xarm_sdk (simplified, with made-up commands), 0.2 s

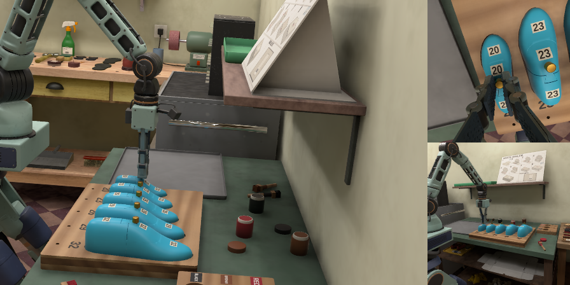R 432 -114 99, 0 1 -100, 0 -100 -1, 12. Base. Camera 593 -1533 573, 2 97 -26, 100 0 8
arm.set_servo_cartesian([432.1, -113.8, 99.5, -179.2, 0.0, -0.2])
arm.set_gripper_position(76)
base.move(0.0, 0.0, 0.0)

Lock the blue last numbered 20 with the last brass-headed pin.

arm.set_servo_cartesian([432.1, -113.8, 97.4, -179.2, 0.0, -0.2])
arm.set_gripper_position(0)
base.move(-0.2, 0.0, 0.0)
